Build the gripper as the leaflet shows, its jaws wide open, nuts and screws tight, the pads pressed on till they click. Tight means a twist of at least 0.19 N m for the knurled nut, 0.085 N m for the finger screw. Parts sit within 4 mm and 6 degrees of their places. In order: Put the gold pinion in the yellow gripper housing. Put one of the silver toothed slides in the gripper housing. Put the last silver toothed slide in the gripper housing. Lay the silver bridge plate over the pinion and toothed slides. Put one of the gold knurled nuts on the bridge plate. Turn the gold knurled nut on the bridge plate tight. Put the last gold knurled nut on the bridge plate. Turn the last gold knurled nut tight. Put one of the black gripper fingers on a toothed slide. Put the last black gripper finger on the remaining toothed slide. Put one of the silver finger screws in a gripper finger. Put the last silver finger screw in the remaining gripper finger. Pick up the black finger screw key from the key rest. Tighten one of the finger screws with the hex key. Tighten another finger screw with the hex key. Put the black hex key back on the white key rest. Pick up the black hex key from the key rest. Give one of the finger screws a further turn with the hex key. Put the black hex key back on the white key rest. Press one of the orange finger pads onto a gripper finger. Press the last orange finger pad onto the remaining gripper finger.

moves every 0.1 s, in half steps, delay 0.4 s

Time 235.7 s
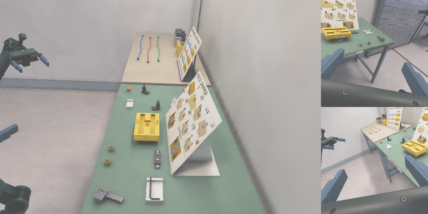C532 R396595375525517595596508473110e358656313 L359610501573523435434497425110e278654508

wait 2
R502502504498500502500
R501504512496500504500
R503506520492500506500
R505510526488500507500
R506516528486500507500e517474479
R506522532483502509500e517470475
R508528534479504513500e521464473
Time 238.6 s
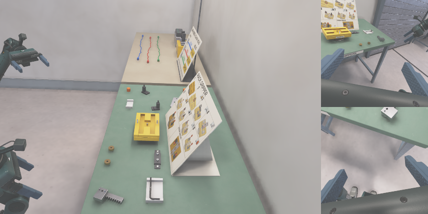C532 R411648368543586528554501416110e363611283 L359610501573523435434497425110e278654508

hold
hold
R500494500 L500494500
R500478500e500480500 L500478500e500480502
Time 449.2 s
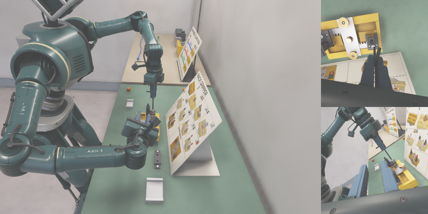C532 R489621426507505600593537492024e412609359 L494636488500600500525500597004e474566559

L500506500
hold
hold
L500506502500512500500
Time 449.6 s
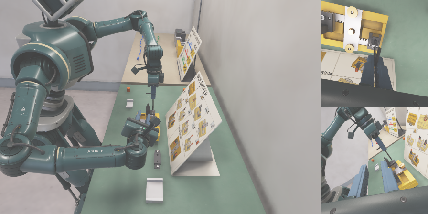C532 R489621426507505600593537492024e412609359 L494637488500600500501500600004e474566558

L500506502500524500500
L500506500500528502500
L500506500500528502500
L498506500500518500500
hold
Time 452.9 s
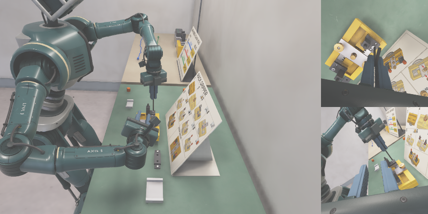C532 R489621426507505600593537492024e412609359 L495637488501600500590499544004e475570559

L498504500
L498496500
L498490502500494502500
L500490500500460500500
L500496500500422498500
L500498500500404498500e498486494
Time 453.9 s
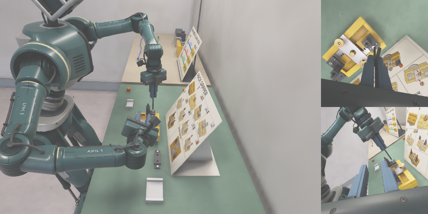C532 R489621426507505600593537492024e412609359 L494636488500600500568500573004e474568559

L500508498
L500510500
L500510502500500500500
hold
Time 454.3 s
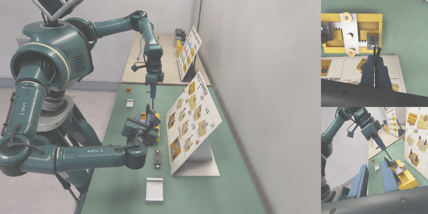C532 R489621426507505600593537492024e412609359 L494636489500600500512500599004e474566559

hold
L500506500500500500500
hold
L500506500500502500500
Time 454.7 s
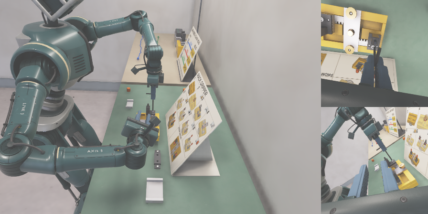C532 R489621426507505600593537492024e412609359 L494637488500600500503500600004e474566558

L500506500500512500500
L500506500500524500500
L500506502500528502500
L500506502500528502500
L500506500500518500500
hold
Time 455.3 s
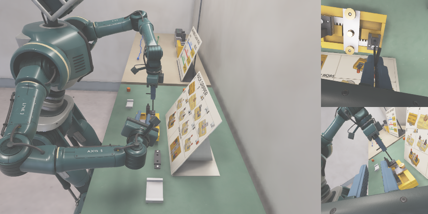C532 R489621426507505600593537492024e412609359 L494637488500600500509500600004e474566558

hold
L500506500500520502500
L500506500500540502500
L500506500500546502500
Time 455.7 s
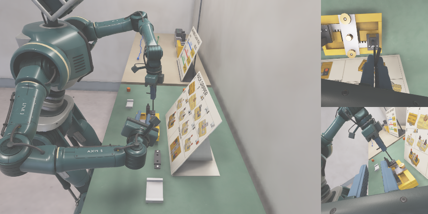C532 R489621426507505600593537492024e412609359 L494637488501600500524500597004e474567559

L498506500502542502500
L498506500502526502500
L498506500500510502500
hold
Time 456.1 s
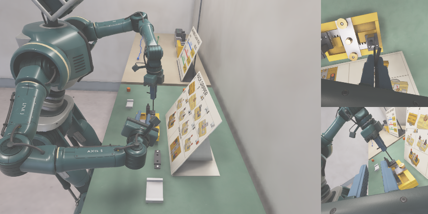C532 R489621426507505600593537492024e412609359 L495637488500600500542500591004e474568559

hold
L498506500500520500500
L498506500500536502500e500500500
L498506502500542502500
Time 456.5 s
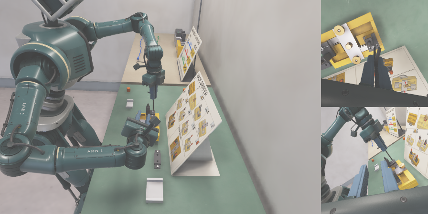C532 R489621426507505600593537492024e412609359 L495637488500600500556500583004e474569559

L498506500502540502500
L498506500502526502500
hold
hold
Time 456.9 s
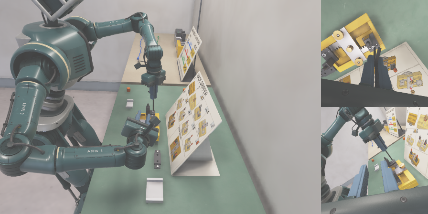C532 R489621426507505600593537492024e412609359 L495637488501600499572500570004e474569559

L498506502500518502500
L496506502500536502500
L496506502502542502500
L496506502502538502500
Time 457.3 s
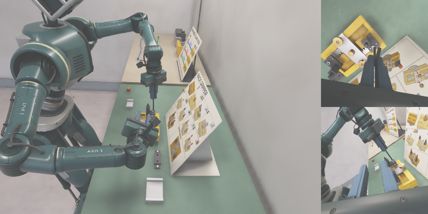C532 R489621426507505600593537492024e412609359 L495637488501600500579499561004e474569559

L498506500502524502500
hold
hold
hold
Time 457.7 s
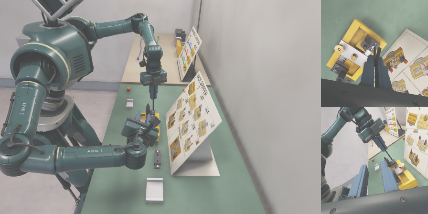C532 R489621426507505600593537492024e412609359 L495637488501600500593499538004e474570560

L498504502
L498496502
L498490500500494502500
L500490500500460500500
L500496500500422498500
L502498500498406498500e498486496
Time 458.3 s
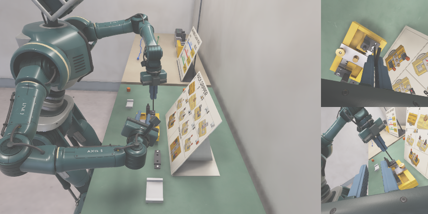C532 R489621426507505600593537492024e412609359 L495637488501600500594499534004e475570559

L500500500498402498500
L500500500498402498500
L500500500500410498500
L500504500500444500500e498490496
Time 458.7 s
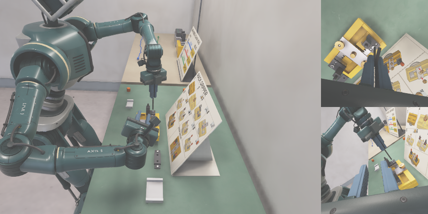C532 R489621426507505600593537492024e412609359 L494636488500600500573500568004e474568559

L500508500
L500510500
L500510502500500500500
L500506500
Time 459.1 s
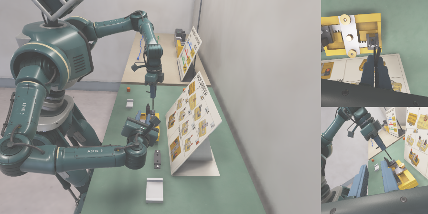C532 R489621426507505600593537492024e412609359 L494636488500600500519500598004e474566559

hold
hold
L500504500500512500500
L500504500500524500500
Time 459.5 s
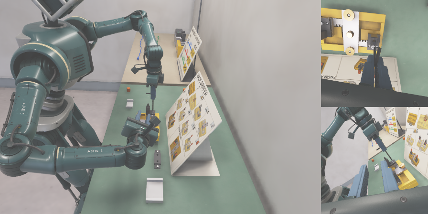C532 R489621426507505600593537492024e412609359 L494637488500600500510500599004e474566558

L500504500500528500500
L500504500500528502500
L500504500500518502500
hold
hold
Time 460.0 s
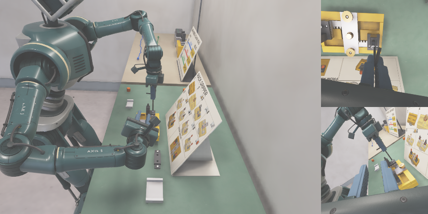C532 R489621426507505600593537492024e412609359 L494637488500600500521499598004e474567558

L500504502500520500500
L500504502500538502500
L500504500500546502500
L498504500500544502500
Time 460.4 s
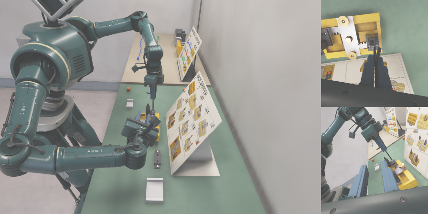C532 R489621426507505600593537492024e412609359 L495637488500600500531500595004e474567558

L498504500500528500500
hold
hold
L500504500500518502500
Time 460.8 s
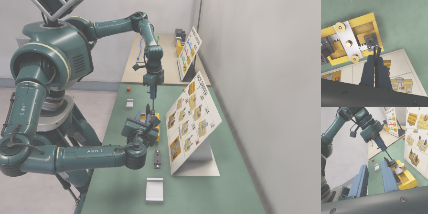C532 R489621426507505600593537492024e412609359 L495637488500600500555500584004e474569559

L498504500500536502500
L498504500502544502500
L498506500502542502500
L500504500500526502500
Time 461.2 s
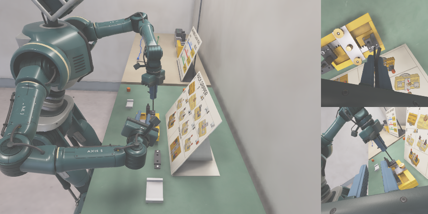C532 R489621426507505600593537492024e412609359 L495637488501600500561500579004e474569559

hold
hold
L498504500500514500500
L498504500500524500500
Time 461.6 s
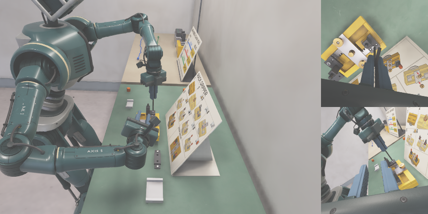C532 R489621426507505600593537492024e412609359 L495637488501600500582499557004e475570559

L498496500500518502500e500494496
L498490500500500502500
L500490500500460500500
L500494500500422498500
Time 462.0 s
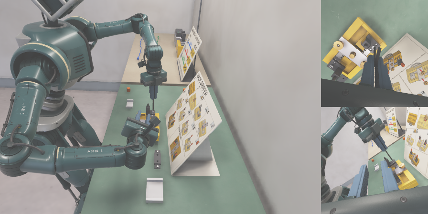C532 R489621426507505600593537492024e412609359 L495637488500600500585500552004e475570559

L502498500500406498500
L500500500498404498500e496482498
L500500500498402498500
L500500500500408498500
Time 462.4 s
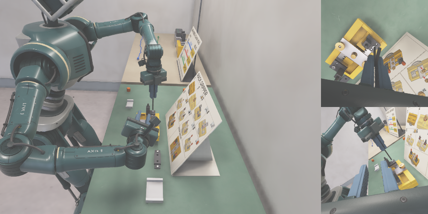C532 R489621426507505600593537492024e412609359 L494636488500600500582500557004e474569559

L500504500500444500500
L500508502
L500510502500498500500
L500510500
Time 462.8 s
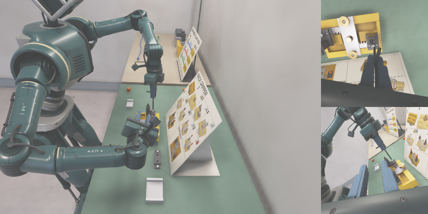C532 R489621426507505600593537492024e412609359 L494636488500600500514500599004e474565558

hold
hold
hold
L500504500498512500500
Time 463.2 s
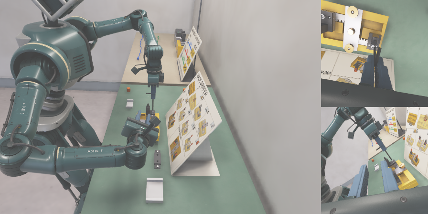C532 R489621426507505600593537492024e412609359 L494637488500600500498500600004e474566558

L500504500498524500500
L500504500500528500500
L500504498500528500500
L500504500500518502500
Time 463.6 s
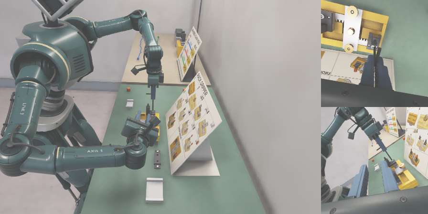C532 R489621426507505600593537492024e412609359 L494637488500600500499500600004e474566558

L500504500
L500504500500502500500
hold
L500504500500504500500
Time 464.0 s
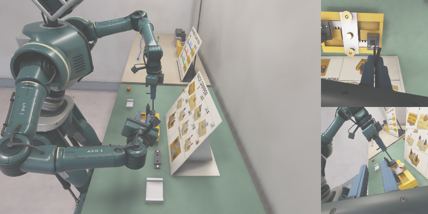C532 R489621426507505600593537492024e412609359 L495637488500600500519500598004e474567559

L500504500500520500500
L500504500500536502500
L500504500500544502500
L498504500502544500500
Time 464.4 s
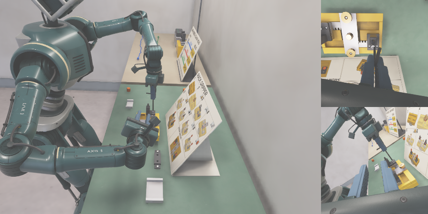C532 R489621426507505600593537492024e412609359 L495637488500600500520500598004e474567559

L498504500502528500500
L498504500500510502500
hold
hold
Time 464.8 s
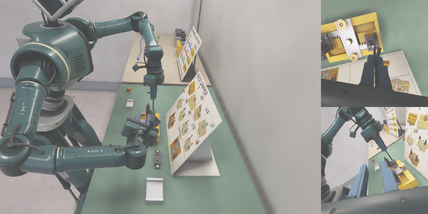C532 R489621426507505600593537492024e412609359 L495637488501600500548500588004e474568559

L498504500500518502500
L498504500500536502500
L498504500502542502500
L498504500502540502500e500500498
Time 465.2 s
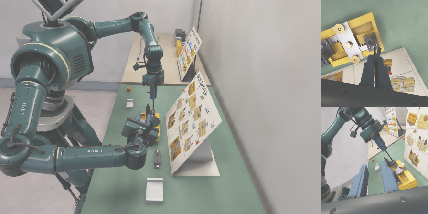C532 R489621426507505600593537492024e412609359 L495637488500600500551500586004e474568559

L498504500500526500500
hold
hold
hold
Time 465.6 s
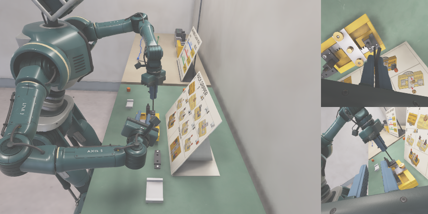C532 R489621426507505600593537492024e412609359 L495637488500600500571500571004e474569559

L500504500500520502500
L500504500502538502500
L498504500502544502500
L498504500500542502500
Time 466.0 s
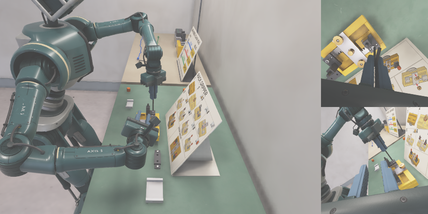C532 R489621426507505600593537492024e412609359 L494637488501600500576500566004e474569559

L498504500500528502500
hold
hold
hold
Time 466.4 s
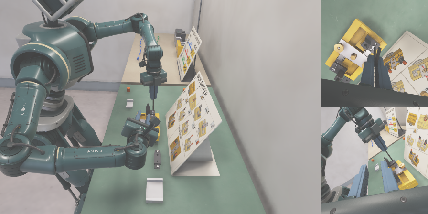C532 R489621426507505600593537492024e412609359 L495637488501600500590499544004e474570559

hold
L498496500
L498488500500494500500
L500490500500458500500
L500496502500422498500e498486496
L502500500500406498500
